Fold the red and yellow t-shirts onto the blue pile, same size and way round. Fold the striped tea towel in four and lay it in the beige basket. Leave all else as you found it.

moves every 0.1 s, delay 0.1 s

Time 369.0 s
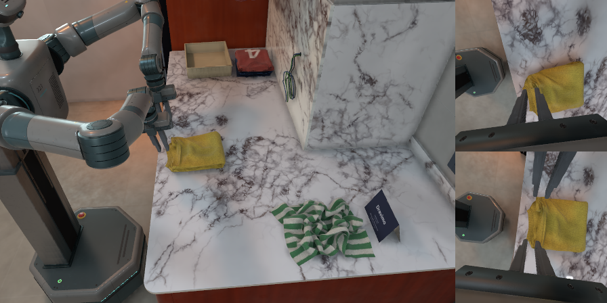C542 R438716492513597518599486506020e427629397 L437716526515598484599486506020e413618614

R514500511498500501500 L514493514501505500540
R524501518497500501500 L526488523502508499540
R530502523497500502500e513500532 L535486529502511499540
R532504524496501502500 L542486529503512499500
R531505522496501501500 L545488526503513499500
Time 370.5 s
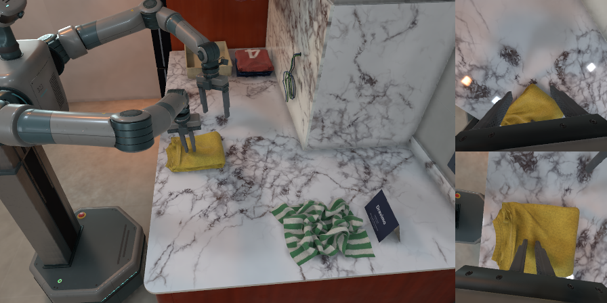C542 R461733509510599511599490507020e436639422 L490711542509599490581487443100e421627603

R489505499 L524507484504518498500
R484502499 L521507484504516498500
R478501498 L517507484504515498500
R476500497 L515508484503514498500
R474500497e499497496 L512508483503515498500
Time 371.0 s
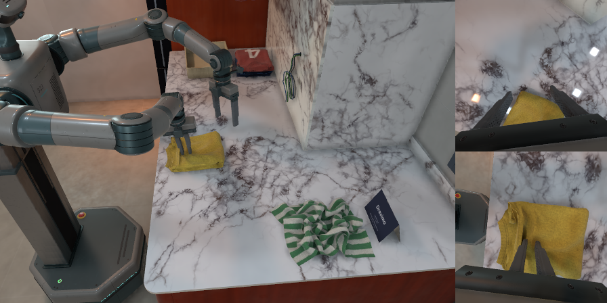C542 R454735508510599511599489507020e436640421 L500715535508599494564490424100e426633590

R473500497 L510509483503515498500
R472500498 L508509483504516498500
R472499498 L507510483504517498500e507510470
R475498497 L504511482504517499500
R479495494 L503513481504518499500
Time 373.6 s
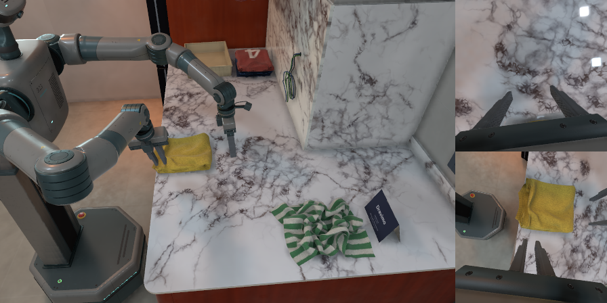C542 R439714471512596525599486507020e412631373 L503735516510599501512500401100e431647567

L498498501
hold
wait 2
L491502500
Re501502501 L482505498e500497507
Re501497503 L472507495
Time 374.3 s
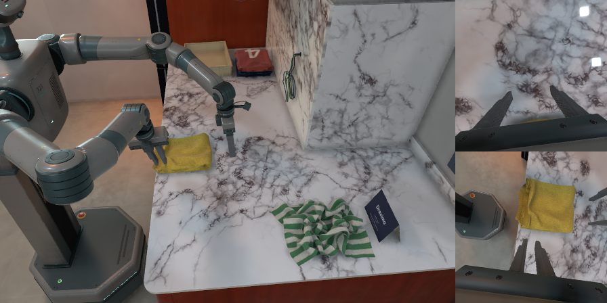C542 R439714471512596525599486507020e412631373 L501735516511599501512500401100e431646569

L465508493
L464507494
L467505495
L472502496
R499499501 L475501497e499495506
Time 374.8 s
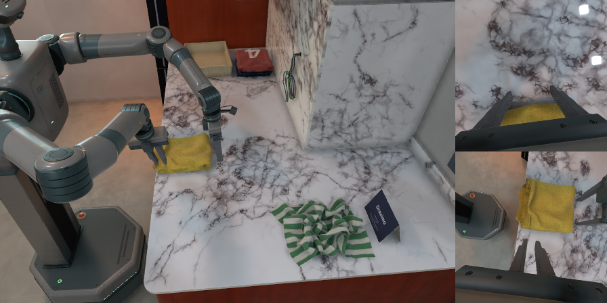C542 R439713471512596525599486507020e412630374 L488738513511599501512500401100e430643576

L476500497
L477499498
L476499498
L477499499
L479499499
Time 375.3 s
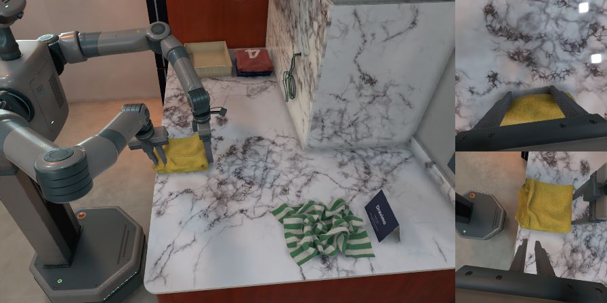C542 R439713471512596525599486507020e412630374 L478739512511599501512500401100e429640579

L485498500
L494491501
L502484502
L506473504e499487500
L505466508e497481505
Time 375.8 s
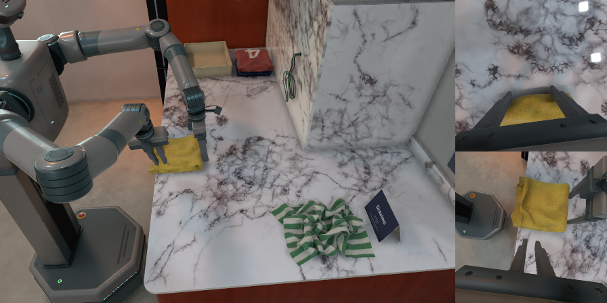C542 R439714471512596525599486507020e412630374 L476734512511599501512500401100e429637581

L502457513e495475511
L499452517e493474516
L499454517e493476515
L498461515e493481514
L498476509e496489507
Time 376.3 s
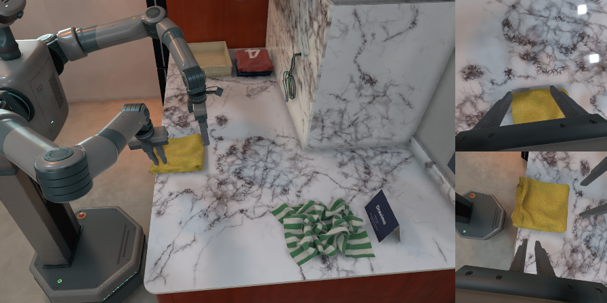C542 R439713471512596525599486507020e412630374 L477716518511599501512500401100e426626587

L499488505
hold
hold
hold
hold
B498498501
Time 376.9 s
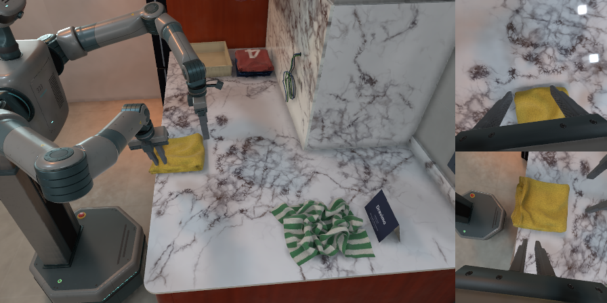C542 R439714471512596525599486507020e412630374 L477713519510599501512500401100e425624588

B494493506
B488486512
B482478518
B475470524
B470463529
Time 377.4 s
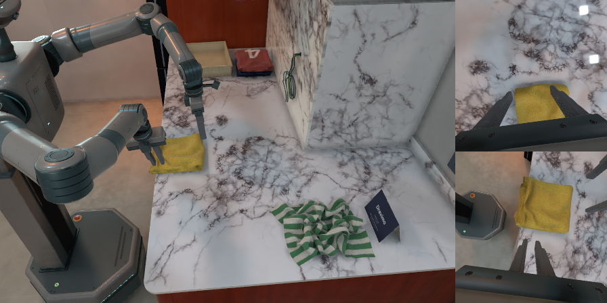C542 R434714470511596526598486511020e411630369 L471713519510599501516500401100e413624584

B466458534
B463454537
B460451540
B459448542
B458447543
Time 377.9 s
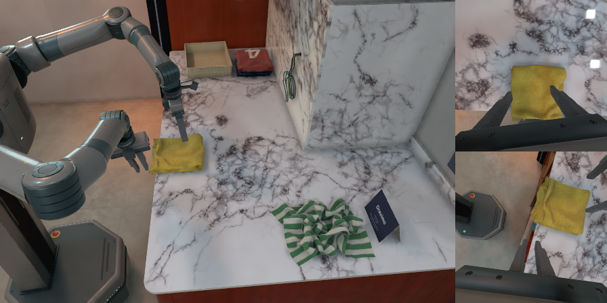C542 R420713460507596527596486524020e411630358 L449713514510599503529500404100e383624571

B458447543
B459448542
B461450540
B463454537
B467460533
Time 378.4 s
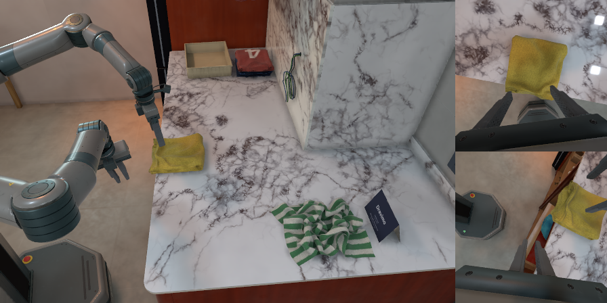C542 R406713448503596528591486539020e413630346 L426713505510599505544500410100e353624551

B472466528
B477472523
B482479518
B489487511
B495494505
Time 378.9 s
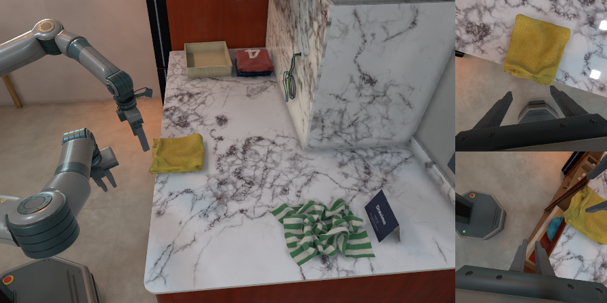C542 R399713440501596528587486547020e415630340 L414713499509599506552500414100e338625540

hold
hold
hold
hold
hold
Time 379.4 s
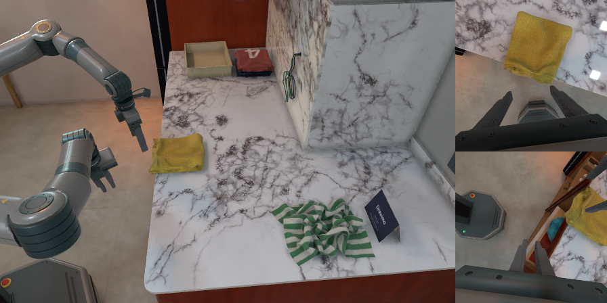C542 R399714440500596528587486548020e415630340 L413713499509599505552500415100e338624540

hold
hold
hold
R501502505501500497540 L500503497499498497510
R504506510503501494540 L501506494498495493500
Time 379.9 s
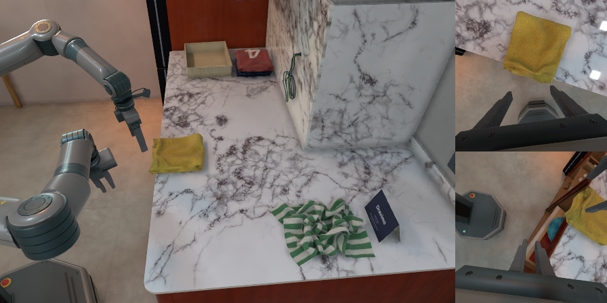C542 R399714440501596528587486548020e415630340 L413713499509599506552500415100e338624540

R508510518505501491540 L503511490497491488500
R510513524506501488540 L505514489496488484500
R511514527507501486540 L506515489495486482500
R512514528508501485520 L506515492494486481500
R512512527508501485500 L505513493494486480500
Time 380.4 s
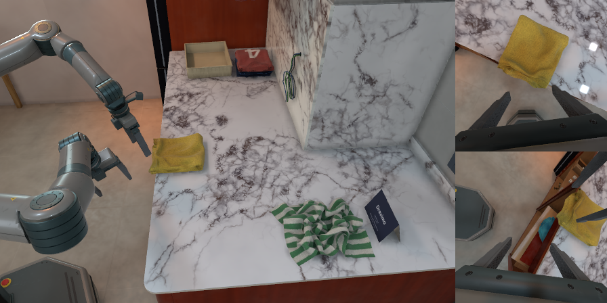C542 R403719448515592535584469545111e418635347 L416719495528596504563485424110e334627544

R511511527508501485500 L505511494494486480500
R510510527508501485500 L504509495494486481500
R510509526508502485500e505523526 L504508498494486481500
R509509525508502485500 L504508500494485481500
R508508525508501485500 L504506503494485480500
